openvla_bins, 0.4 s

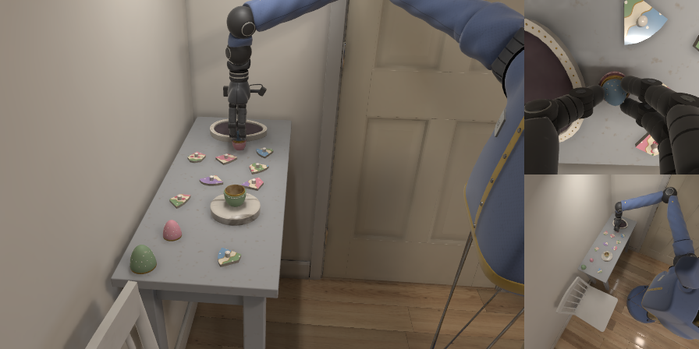R -74 -141 1532, -1 87 49, -9 49 -87, 18, tips 0 -20 176, 15 20 178, -15 22 179. Base. Camera 701, 1 -87 -50

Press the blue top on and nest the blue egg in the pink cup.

128 124 125 128 128 128 81 128 113 128 128 141 128 128 142 128 128 128 128
